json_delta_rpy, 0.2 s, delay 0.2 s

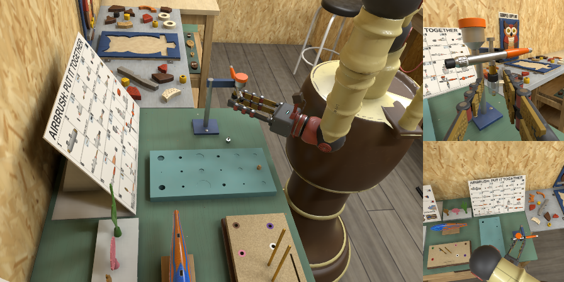R 427 59 122, 83 -56 -1, -56 -83 -1, 34. Base. Camera 635 855 713, -13 -72 -68, -99 9 10

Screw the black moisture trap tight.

{"arm": {"position": {"x": 3.2, "y": 2.5, "z": -0.6}, "rotation": {"roll": -0.2, "pitch": 0.1, "yaw": -15.5}}}
